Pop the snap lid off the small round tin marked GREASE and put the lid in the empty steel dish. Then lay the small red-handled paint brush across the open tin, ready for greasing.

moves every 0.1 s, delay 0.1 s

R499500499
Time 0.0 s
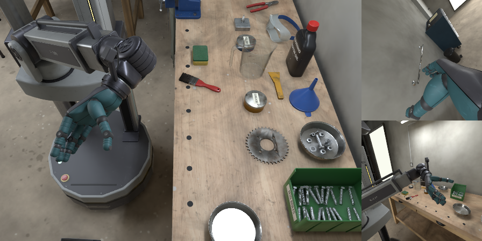C555 R452620314507514401405532498093t515490622i521603619m504605623r487605619l472601598e458617378

R502499500499498501500
R508499502497495503500
R517498505495492506500
R526497507494489509500
R531497508493487510500
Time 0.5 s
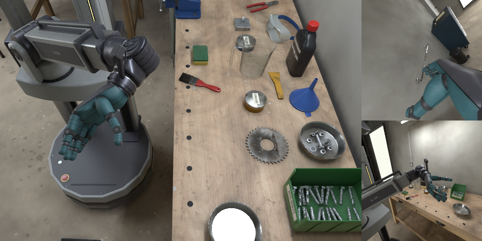C555 R459619316515510402404525488093t515490622i521603619m504605623r487605619l472602598e459619381

R533497509492486510500
R532497510491486511500
R532498511491486511500
R533499511492486511500
R533500511492486511500
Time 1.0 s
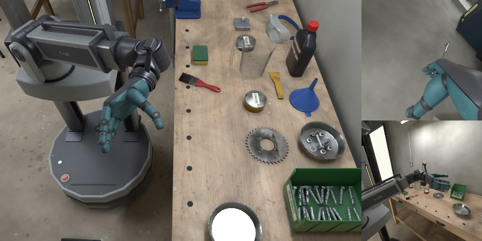C555 R478617322538500408408502462093t515490622i521603619m504605623r487605619l472602598e463627390

R533501512492486511500
R532501513492486512500
R532502514491486512500
R532503514491487511500
R532505514492487512500
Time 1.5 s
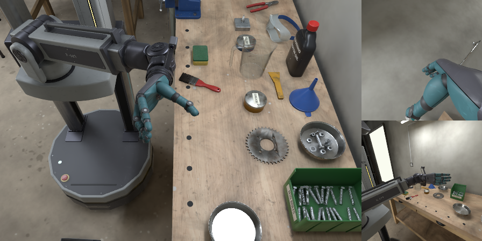C555 R498618331561497421423475442093t515490622i521603619m504605623r487605619l472602598e465635396

R531505515492487512500
R529507516492487512500
R529508516492487513500
R529509517492487513500
R528510518492487512500
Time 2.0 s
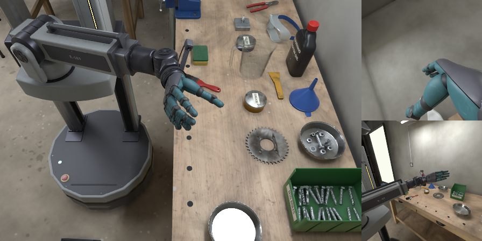C555 R516622341578503437447449432093t515490622i521603619m504605623r487605619l472602598e467642399

R527510518492488512500
R527512518492488513500
R526513519492488513500
R525514519492487513500
R524515520492487514500
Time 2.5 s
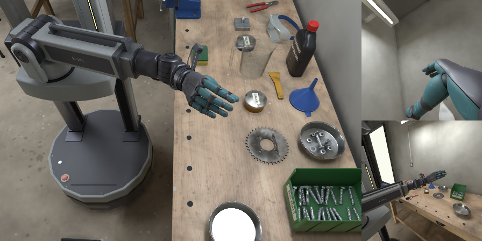C555 R532629353588515454477429433093t515490622i521603619m504605623r487605619l472602598e469647401

R523516520493488514500
R522517521493488513500
R521518521492488513500
R520519521492488514500
R519519521493488514500
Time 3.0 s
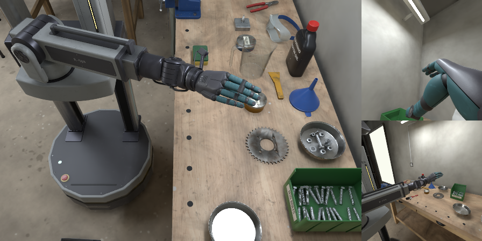C555 R545640366590532471512418444093t515490622i521603619m504605623r487605619l472602598e471650402

R518520522493488514500
R517521522493489513500
R516521522493489514500
R516522523493488514500
R515523523493488514500
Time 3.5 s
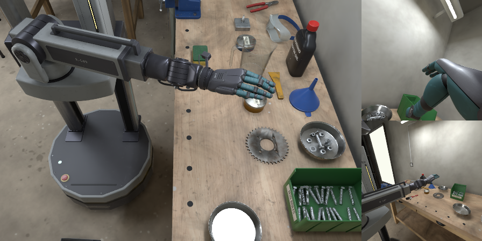C555 R555653379584553484544419462093t515490622i521603619m504605623r487605619l472602598e476652403

R514523522493489514500
R513523522493489514500
R512524523493489514500
R511525524493489514500
R511526523493489514500
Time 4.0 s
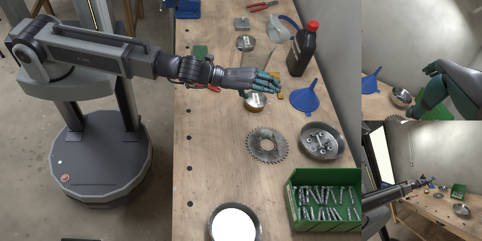C555 R563667393570571491570430485093t515490622i521603619m504605623r487605619l472602598e483652405

R510526523493489515500
R510525523493489515500
R509525523493489514500
R508525523493489514500
R507524522492489514500
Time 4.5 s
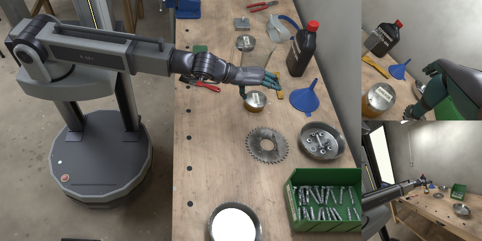C555 R568683406549587492587451510093t515490622i521603619m504605623r487605619l472602598e493653409

R508524522492489514500
R506520518492491513500
R504513512493492510500
R502506506495494506500
R500502502498498503500
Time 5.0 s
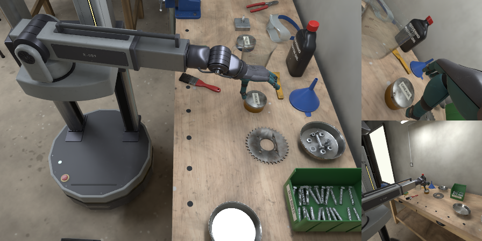C555 R571694416531594485592475531093t515490622i521603619m504605623r487605619l472602598e505654415

hold
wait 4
R499498498
hold
hold
R499499499500499500500
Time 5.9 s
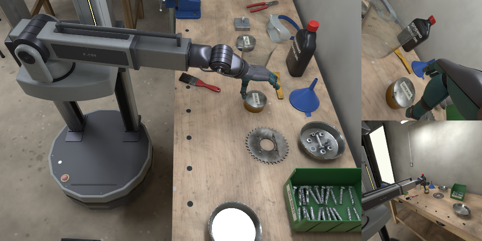C555 R571694416529594484592477532093t515490622i521603619m504605623r487605619l472602598e506653415

R499502500499498503500
R499506501497496506500
R500511503495494509500
R500515505495493511500
R500518504496494509500
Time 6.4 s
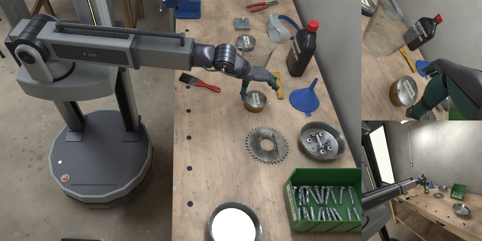C555 R571697417522596482591486538093t515490622i521603619m504605623r487605619l472602598e510653416

R500520501497496505500
R499521499499498502500
R499520499
R499514499
R499508499
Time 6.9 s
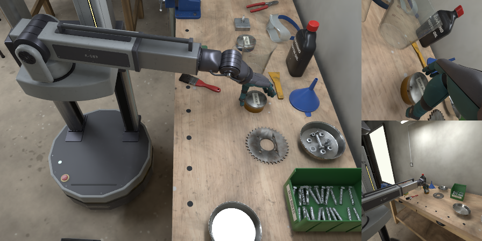C555 R571708418515597478589496545093t515490622i521603619m504605623r487605619l472602598e515660416

R499503499
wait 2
Rt500502500i500499501m500498500r500498500l500499501
Rt500505500i500496501m500495500r500495500l500497502
Rt500508500i500492502m500492500r500492500l500494503
Rt500510500i500490503m500490500r500490500l500492504
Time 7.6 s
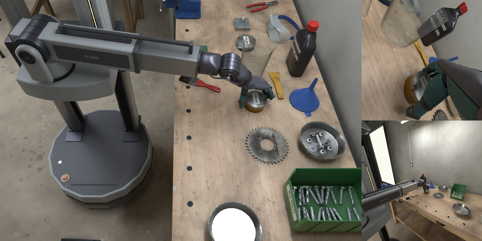C555 R571711418515597479589496545093t515492622i521602619m504603623r488603620l472600599e515662416

Rt500511500i500493502m500489500r500489500l500492504
Rt500511500m500489500r500489500l501493503
Rt500510501i499484502m500500501l501494502
Rt501526499i499475501m500497500
Rt502543494i499468500m500493500r500495500
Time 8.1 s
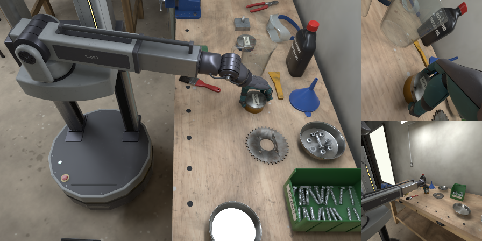C555 R571711418515597479589496545077t515500622i521594622m504592623r487589620l472590604e515662416

R499500499t503545492i499473499m500491499r500495500
R499500499500500500500t504547491i499473498m500491499r500495500l500498501
Rr501494500l500497501
hold
Rt504543491
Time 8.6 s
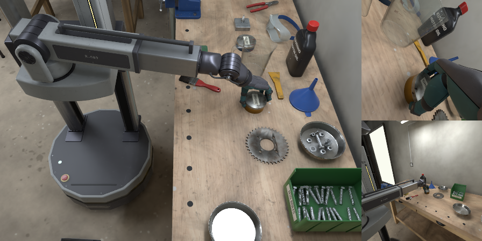C555 R571711418515597478589497545071t514502622i522587623m504590623r487588620l473586605e515662417

Rt504540493i498477499m501492500
Rt504535495i498480500m501494500r501495500
Rt503530496i498482500m501495500r501496500
Rt502521498i499488500m500497500r501497500
R499499499t501507500i499495500m500499500r500499500
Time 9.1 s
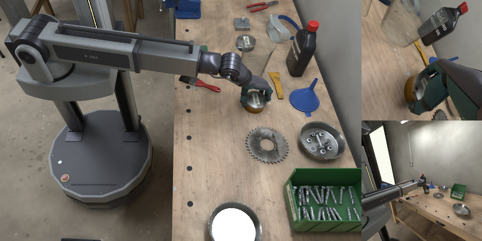C555 R571711418514596478589497545072t515502623i522588623m504590623r487588620l473584606e515662417

R499498499500500500500t499500500i500499500m500500499r500500501
R499497499t500499500i500499500m500501500r500501500l500501500
R499496500500500500500i500500501
R499496499t500500499m500501500r500501500l500502499
R500496499499500500500t500498500i500502500m500503500r500503500l500503499
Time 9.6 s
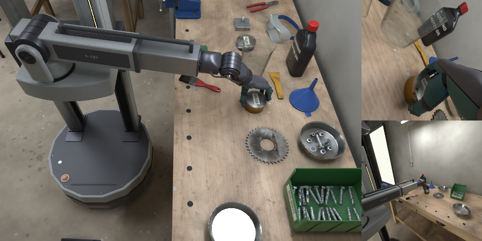C555 R571710418514596478589497545076t515500623i522589622m503592623r487590620l473585605e515661417

R500495499t500496499i499507498m500506500r500506500l500506498
R499494500499500501500t500493499i499512497m500509500r500509500l500507497
R499494500t500496500i499508498l500507497
R499495499499500501500t500499500m501503500r501504500l499507497
R499496499t500502500i500499500m501499500
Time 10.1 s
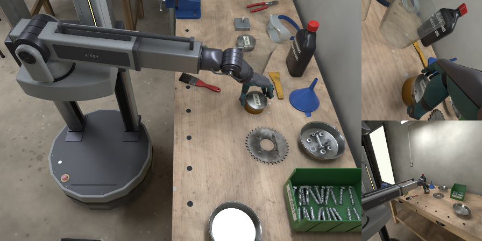C555 R571708418513596476589499545091t515494622i522600620m503600623r487598620l473593603e516658418

hold
hold
Rt500501500
Rt500502500i500504499m500499500r500499500l500499501
Rt500506500i500501500m500495500r500496500l500496502
Rt500509500i500497501m500492500r500492500l500493503
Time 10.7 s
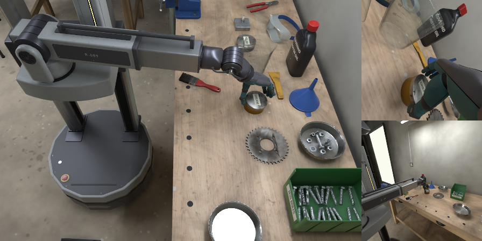C555 R571707418512596475589500545088t515496622i522599620m504599623r488599620l472597601e516658418

Rt500503500i499492502m500489500r500490500l500496502
Rt500498500i500490502m500495500r500497500l500497501
Ri500491502m500501500r500497500l500498501
Rt500505500i500503499m500501500r500501500l500499500
Rt500513501i500503500m500499500
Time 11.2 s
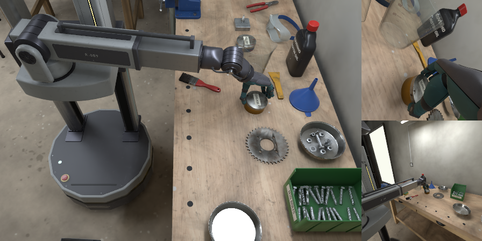C555 R571707418512596475589500545079t515498622i521591622m504593623r488591620l472591604e516658418

Rt500518500i499500500m500495500
Rm500493500l500501500
Rt500514500i500494501m500489500r500499500l500499500
Rm500488500r500498500
R499498499
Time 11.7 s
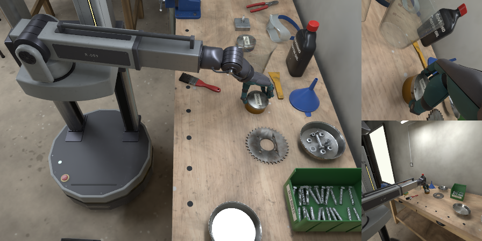C555 R571707418512596475589500545075t516504622i521593622m504596623r488591620l472591604e516658418

R499491499t499514499
R499483499t499515499
R499480499
R499481499
R499487499
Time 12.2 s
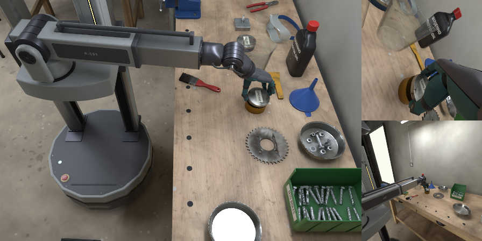C555 R571701418512596475589500545075t515504622i521592622m504595623r488589620l472590604e516653418

hold
hold
hold
R498498494500501499500
R495496487
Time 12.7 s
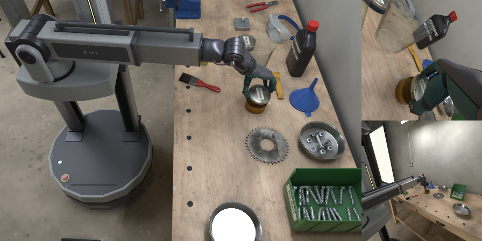C555 R571698418512596475590500545075t515504622i521592622m504595623r488589620l472590604e516650418

R492493476499503499500
R490491466499504498500
R487490459499505497500
R485489453498506497500
R485489451498506497500
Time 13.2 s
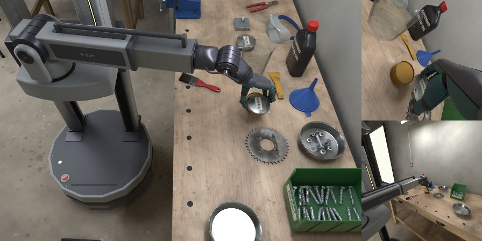C555 R566694401514595473592497538075t515504622i521592622m504595623r488589620l472590604e510648408

R485491451498506497500
R485493450498506498500
R485493450498506499500
R485494451498506499500
R485495451498506499500
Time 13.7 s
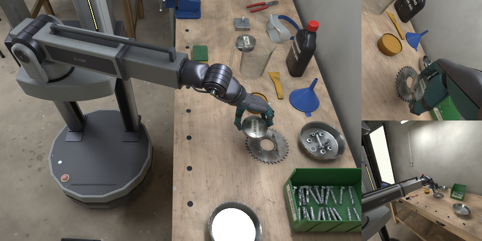C555 R558690374515594468596494528075t515504622i521592622m504595623r488589620l472590604e502646390

R485497450499506499500
R485498450499506500500
R485499450499506500500
R485500451499506500500
R485501451499506501500
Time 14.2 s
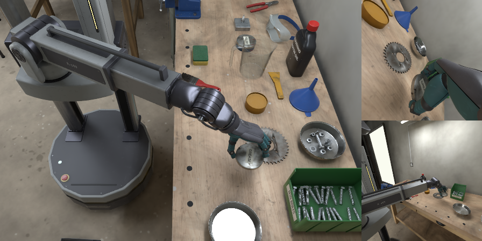C555 R550689347512593466598494517075t515504622i521592622m504595623r488589620l472590604e496645370

R485502450499507502500
R485504450499507502500
R485505450500506502500
R486506451501506502500
R487508453501506502500
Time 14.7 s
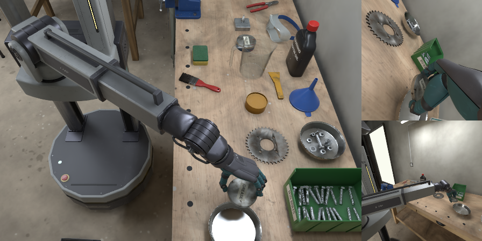C555 R543691320505593465600497505075t515504622i521592622m504595623r488589620l472590604e493646350

R488511459500505502500i499497501m502489500
R490514466500504501500
R493517478
R496521488500501501500
R498522496
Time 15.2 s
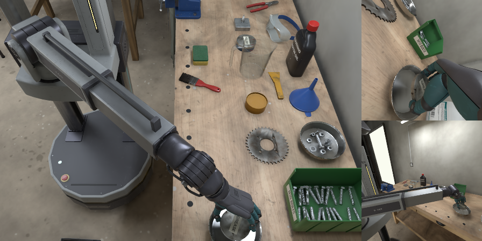C555 R538699303500594465600499498075t515504622i521592622m505595623r488589620l472590604e491651334

R499521499
R499519500
R499514499
R499509499
R499505499
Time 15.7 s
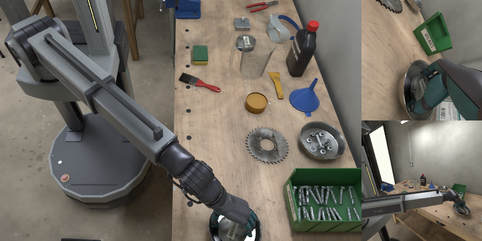C555 R538709302499594465600500498075t515504622i521592622m505595623r488589620l472590604e491660333

hold
R499500500
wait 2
R499501499t501511500m500491500l500499501
Rt500504500i500499500m500497500l500500501
R499501499t500499500i500501500m500501500
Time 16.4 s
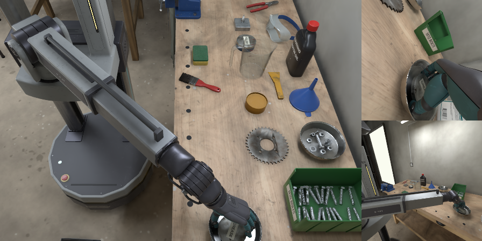C555 R538710302499594465600501498075t514504622i521592622m505595623r488589620l472590604e491661333

Rr500501500l500502499
R499500499i500501500m500501500r500502500
R499498499t501499500i500501500
R499492499t501496500i500503499m500503500r500504500l500501499
R499485499t501495500i500504499m500504500r500504500l500501499
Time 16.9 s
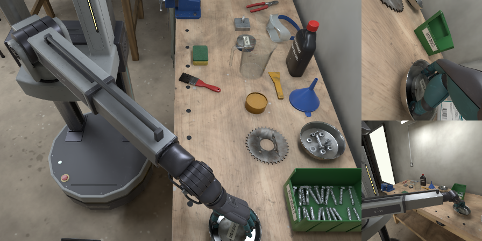C555 R538710302499594465600501498078t514502622i521594622m504598623r488591620l472591604e491661333

R498478501t500495500m500503500r500505500l500503499
R498474505500499499500m500501500r500505500l500504498
R497474514499496499500t500499500m500498500
R495479524499494499500m500497500
R492484536500491499500t501500500l500501499
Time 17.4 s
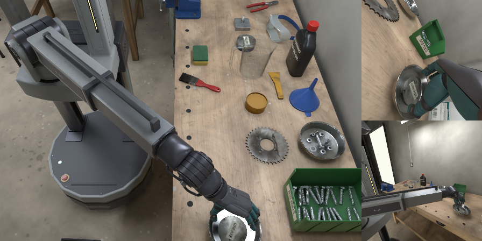C555 R537699305501594465600500501087t514497622i521598621m504601623r488597620l472595602e490652336

R490490546500488499500
R490493550499487498500
R490494551499487498500
R490495552500487499500l500501500
R490496552500487499500
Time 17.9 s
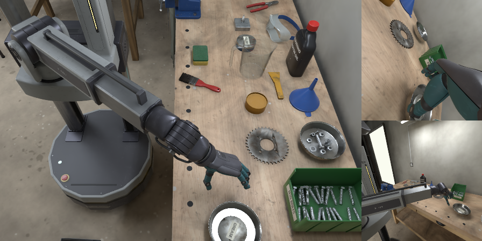C555 R533693330511593464598497522086t515497622i521598621m504598623r488598620l472596601e481648354

R490498552501486500500
R489499552501486500500
R490499552501486500500
R490499552501487500500
R490500551501487501500
